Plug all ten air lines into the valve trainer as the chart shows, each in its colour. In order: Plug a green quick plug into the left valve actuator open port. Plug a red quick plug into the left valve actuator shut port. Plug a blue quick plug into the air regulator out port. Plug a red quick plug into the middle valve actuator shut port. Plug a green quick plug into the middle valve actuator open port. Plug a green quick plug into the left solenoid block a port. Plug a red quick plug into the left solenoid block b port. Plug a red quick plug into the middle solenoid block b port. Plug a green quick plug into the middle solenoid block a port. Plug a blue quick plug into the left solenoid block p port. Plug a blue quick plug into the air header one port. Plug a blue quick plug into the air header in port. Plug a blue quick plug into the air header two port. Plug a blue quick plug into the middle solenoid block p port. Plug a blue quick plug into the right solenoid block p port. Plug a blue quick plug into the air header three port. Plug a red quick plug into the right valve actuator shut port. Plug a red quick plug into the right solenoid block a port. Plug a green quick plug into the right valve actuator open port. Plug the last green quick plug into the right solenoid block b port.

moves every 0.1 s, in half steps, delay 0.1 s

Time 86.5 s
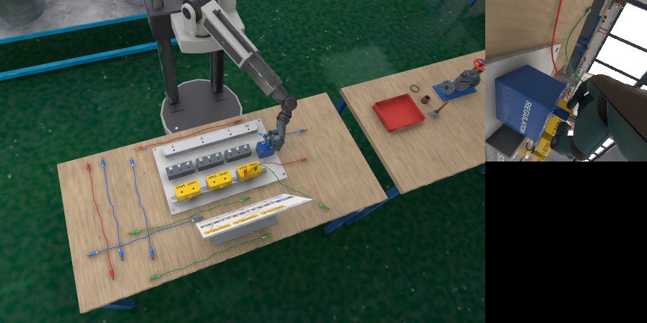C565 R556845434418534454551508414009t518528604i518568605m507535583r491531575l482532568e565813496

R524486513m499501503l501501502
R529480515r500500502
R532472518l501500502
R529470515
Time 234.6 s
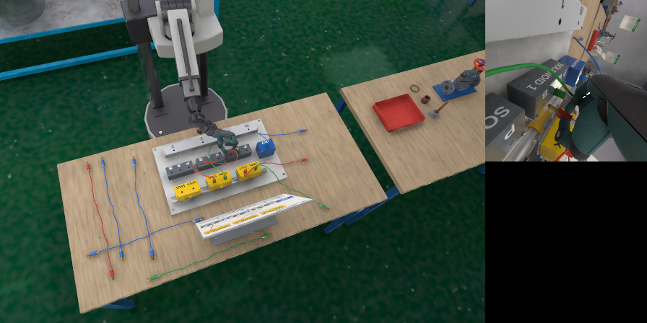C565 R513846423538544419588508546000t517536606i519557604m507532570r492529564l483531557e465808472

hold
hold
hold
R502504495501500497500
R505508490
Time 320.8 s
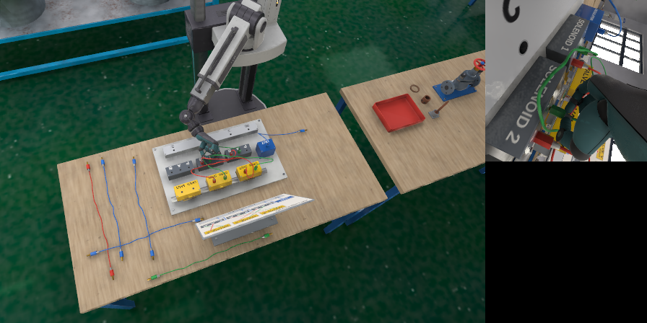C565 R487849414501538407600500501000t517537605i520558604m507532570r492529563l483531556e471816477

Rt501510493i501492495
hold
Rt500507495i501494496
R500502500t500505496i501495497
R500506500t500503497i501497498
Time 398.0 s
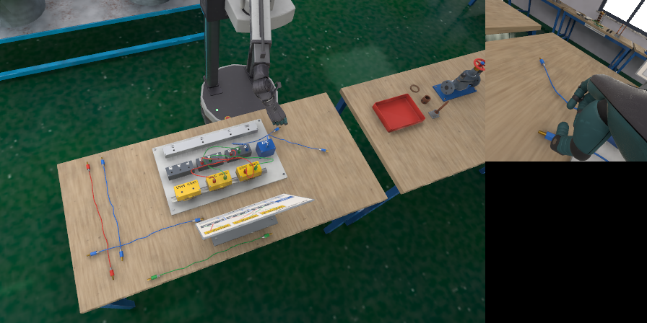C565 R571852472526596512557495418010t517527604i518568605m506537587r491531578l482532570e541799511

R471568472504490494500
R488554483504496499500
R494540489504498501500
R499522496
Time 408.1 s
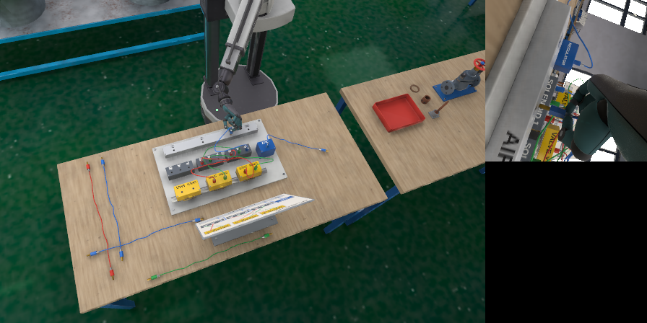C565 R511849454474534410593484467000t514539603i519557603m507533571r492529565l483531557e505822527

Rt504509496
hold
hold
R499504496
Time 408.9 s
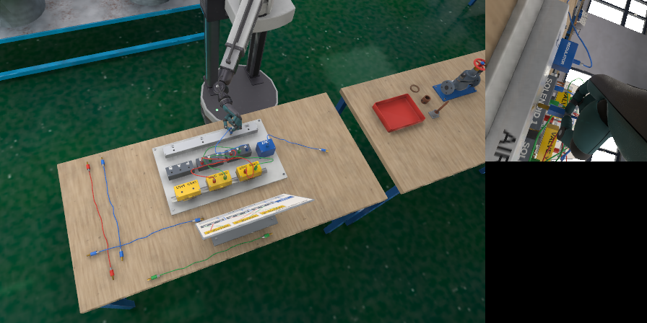C565 R510847454474534410593485467000t516539604i519556603m507533570r492529565l483531557e505820527

R500482500t502504498i501496498
Rm500500501
Rl500500502
Rm500500502r499500499
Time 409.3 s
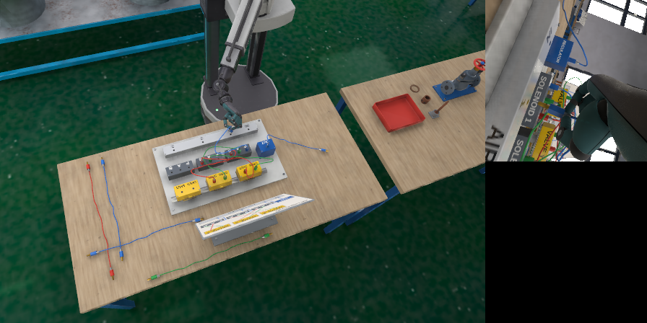C565 R510845454474534410593485467000t517538604i520556604m507533571r492529565l483531557e505818528

hold
R501502497501500502500
R501508497503500508500
R501514496505500513500
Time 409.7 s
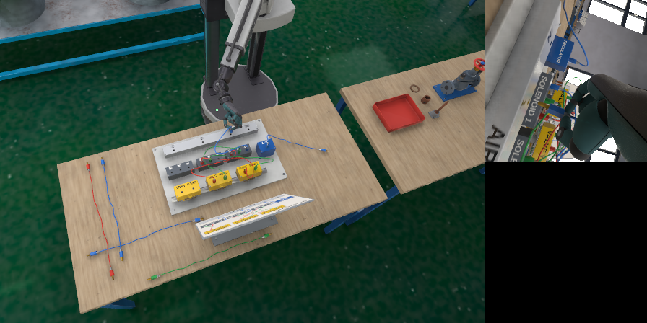C565 R510846454473534410594487467000t517538604i520556604m507532572r492529565l482531558e506818527

R501516496504500511500
R501514497
R502512499
R502510499
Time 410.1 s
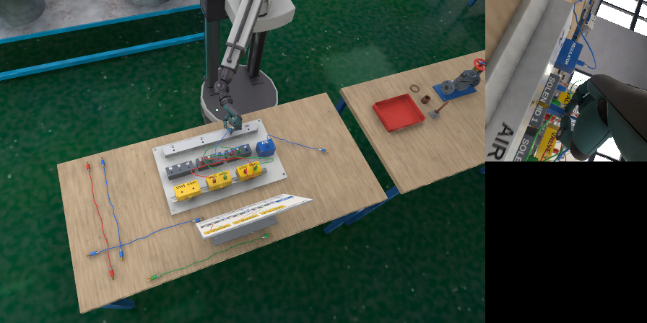C565 R510848453471534410594493467000t517538604i520556604m507532572r492529565l482531558e506819527

R502506499
R501506502
R501506502
R503506501
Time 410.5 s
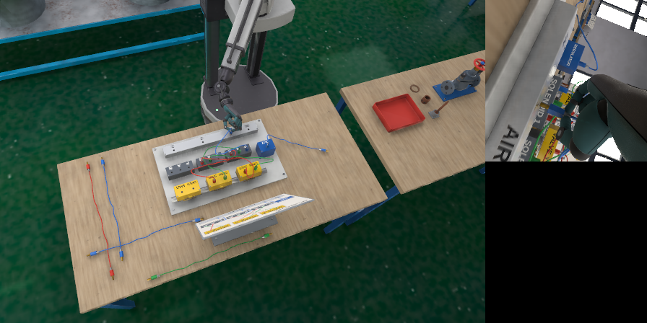C565 R510850454471534410594492467000t517538604i520556604m507532572r492529565l482531558e506820527

R502506499
R502508499i501495497
Rt502506497i501494497m500500499
Rt503507496i501493496l501500500
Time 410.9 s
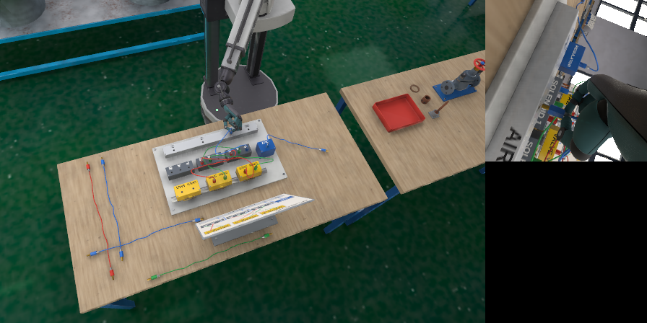C565 R511850454471534410594492467000t516538604i520556604m507532572r492529565l482531558e506820527

Rt503508496r500500498
Rt503509495i501492495m500500499
Rt503510495m500500499l501500500
R499508498i502491495
R499512498
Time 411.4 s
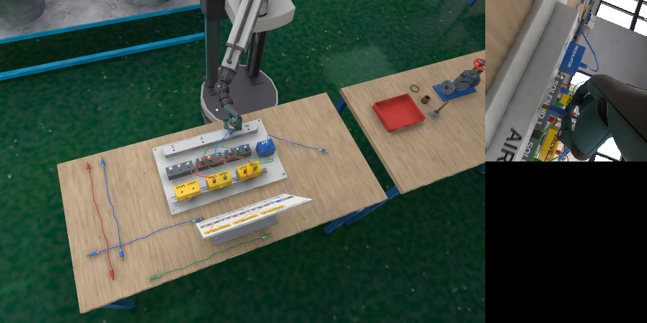C565 R511851454471534410594492467000t516539604i519556603m507532570r492529564l483531557e506821527

R499516498
R499516498
R499518496
R499520496
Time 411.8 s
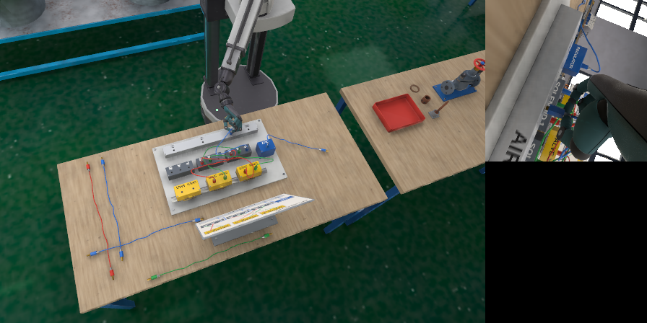C565 R511852454471534410594492467000t516539604i521556603m507532570r492529564l483531557e506822527

hold
hold
R499506496
R499500496
R499498496
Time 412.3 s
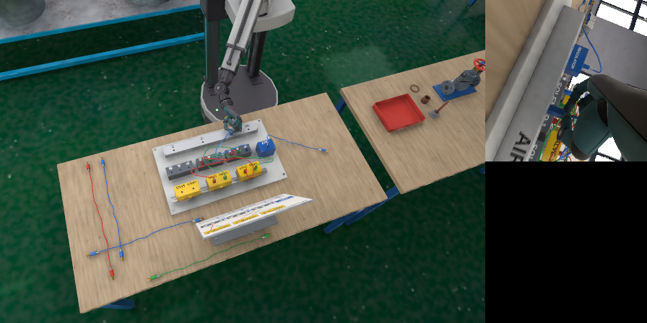C565 R511853454471534411594492467000t516539604i521556603m507532570r492529564l483531557e506823527

R499496498
hold
hold
hold
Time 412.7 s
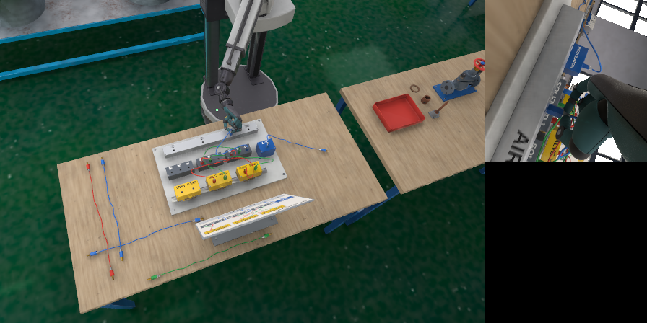C565 R511853454471534410594492467000t518538604i522556604m507532570r492529564l483531557e506822527

Rt501508495i499492495m500500501r499500500l500500501
Rt501503497i499498497m500501507r500500504l501499504
Rt500495499i499505500m500502512r499501510l500501511
Rt500493501i499509502m500502509r500501508l500501508
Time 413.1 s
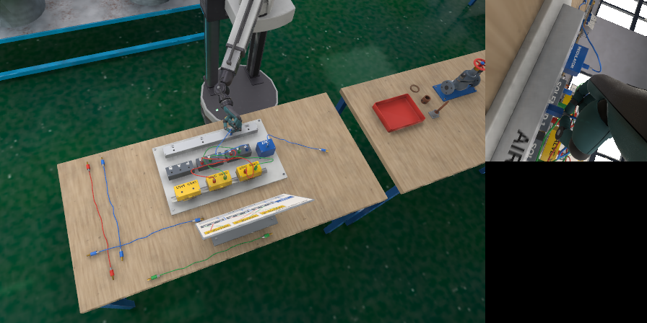C565 R511852454471534410594492467000t518537604i520557603m507533577r492529569l483530561e506822527

Rt499493502i498509503m499503509l500501505
Rt500496500i499505501m499502506r500501503l500501502
Rt500499499i499501500m500501503r500501503l500501502
Rm500501502r500501503l500501502
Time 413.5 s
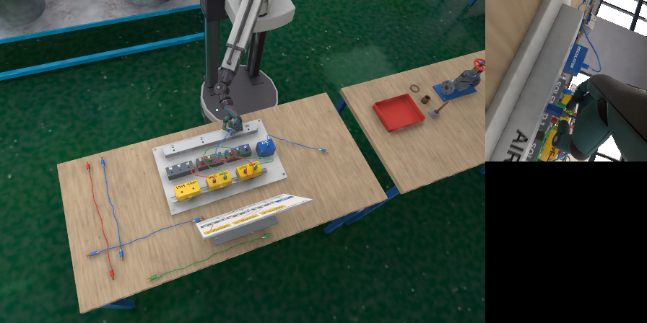C565 R511852454471534410594493467005t518530604i518565605m506536586r492530576l482532567e506822527

R501498502r500501502l500501504
R503496509
R507492521
R510488528
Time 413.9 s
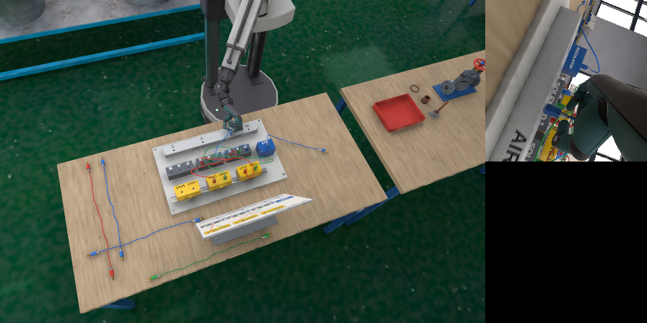C565 R511851456471534410594493467005t518531604i518565605m506536586r492531578l482533570e507821530

R512478534l500500501
R513470536
R510474528
R505486513
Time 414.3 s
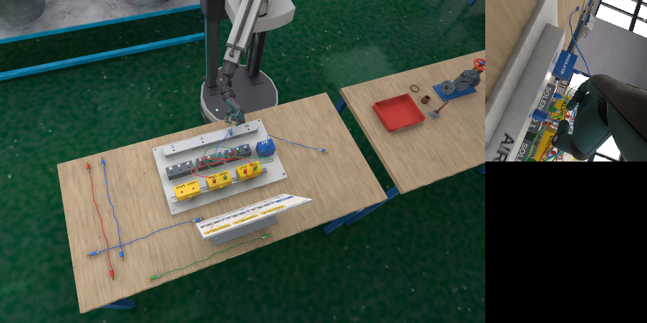C565 R514846464471534411594492467005t518531604i518565605m506536586r492532578l482532570e509816537

hold
hold
hold
hold
R515492501502502495500t500498500i500502500
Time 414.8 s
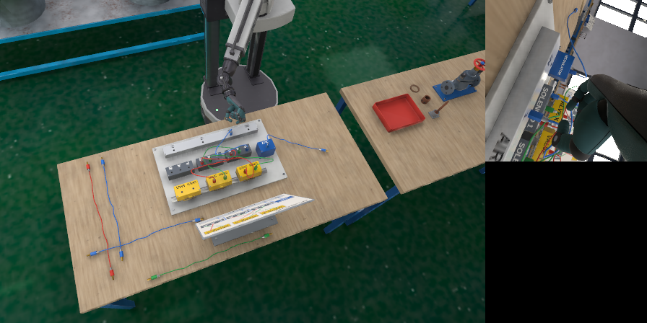C565 R514845464471534410594493467005t518531604i518565605m506536586r492532578l482532570e509815537

R533484503504506488500t500497500i500503500
R559484500506512476500
R581492494509516465500
R594500490513518459500
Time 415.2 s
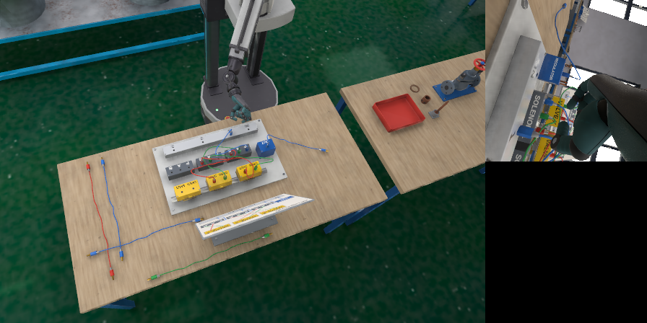C565 R525843464471543414589479459009t518528604i518567605m506537587r492532578l482532570e520813538

R598504488517516458500
R600504489517516458500
R599506492517516458500
R599506492519516457500
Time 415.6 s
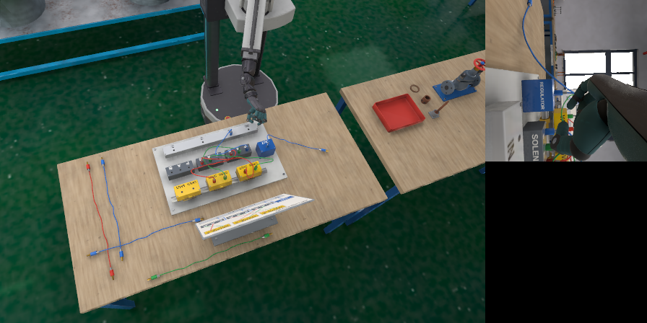C565 R546845462476561424573460445010t518528604i518568605m506537587r492532578l482532570e537812536

R597506493521516458500
R597508493521516458500
R595510491522516460500
R593512488522516460500
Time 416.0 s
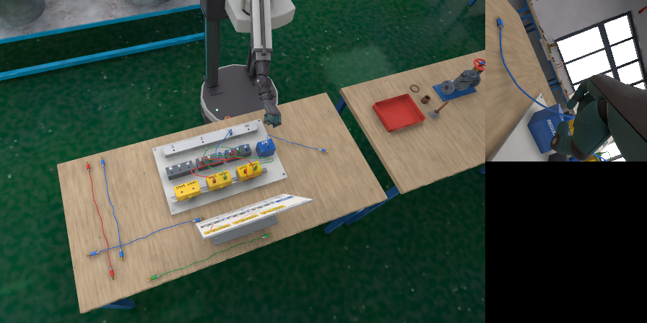C565 R566847461488577437551451430010t518528604i518568605m506537587r492532578l482532570e553810533

R594514483522516460500
R593516481524516461500
R593518479525516463500
R592518478527518463500
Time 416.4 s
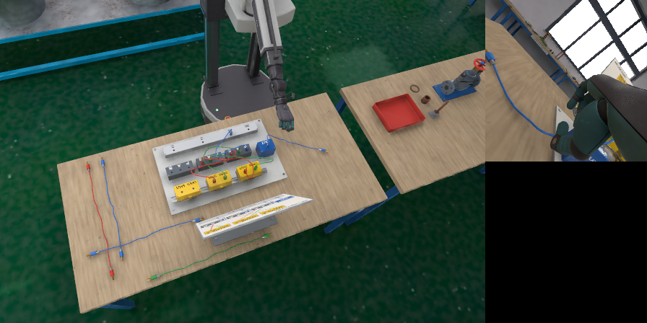C565 R586850458505588452528453416010t518528604i518568605m506537587r492532578l482532570e568810526

R591520476527518463500
R590522474528518465500
R588522473530518466500
R588524473531520468500
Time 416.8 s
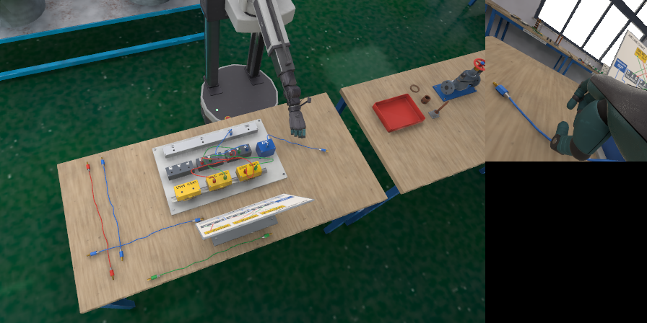C565 R606855453523592469504467406010t518528604i518568605m506537587r492532578l482532570e582810516

R587526471532520470500
R579528472530518472500
R572530474527514475500
R552530479522510484500
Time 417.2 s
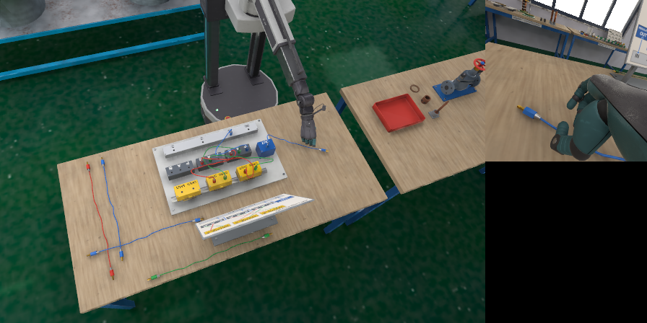C565 R624861448539591484486489402010t518528604i518568605m506537587r492532578l482532570e596812505

R533526486516508490500
R514516493
hold
R497500499500500500500
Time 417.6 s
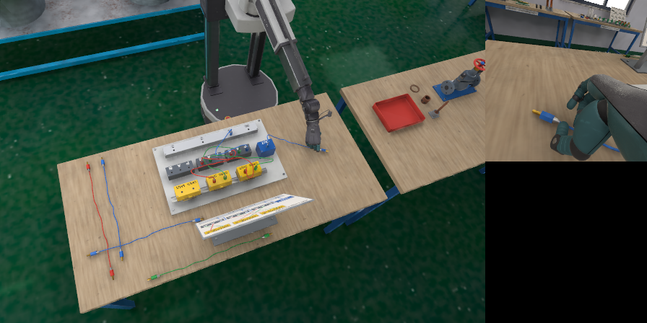C565 R628865446542590489482496402010t518528604i518568605m506537587r492532578l482532570e600814501

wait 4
R497500499
hold
hold
hold
R511510496504498499500t500504500i500497500
R521518493506496498500t500502500i500499500
